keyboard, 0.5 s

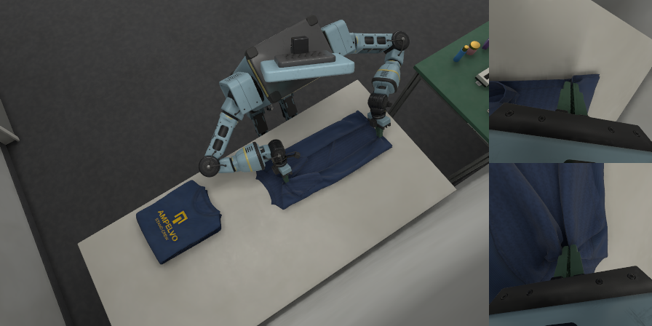R 118 1583 516, 24 89 -39, 42 -46 -79, 3. L 608 1598 755, 25 87 -43, 43 -49 -75, 3. Base. Camera 1623, -5 93 36, 100 5 0

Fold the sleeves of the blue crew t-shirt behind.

R> w1 e1 z3 L> a1 f1 w1 z2
